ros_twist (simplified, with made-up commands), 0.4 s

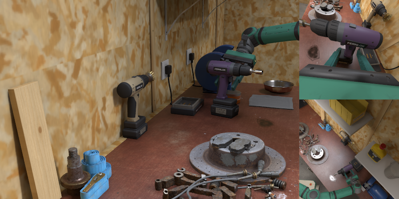R 164 -682 1026, 70 32 -64, 51 -85 12, 64. Camera 960 485 1375, -35 -89 -28, -93 37 -3

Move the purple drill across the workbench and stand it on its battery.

twist: {linear: {x: 0.054, y: 0.026, z: -0.050}, angular: {x: 0.00, y: 0.00, z: 0.00}}
gripper: {position: 0.064}
